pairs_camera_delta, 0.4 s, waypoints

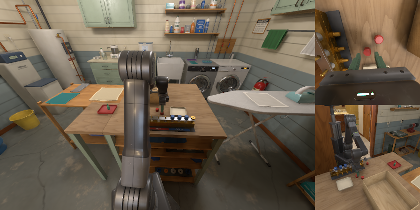R 36 31 816, 0 81 58, 5 -58 81, 42. Base. Camera 1415, 0 -81 -58

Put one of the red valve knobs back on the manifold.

position x=+1 y=+31 z=+21 | base forward=+0 left=+0 turn_left=+0.0
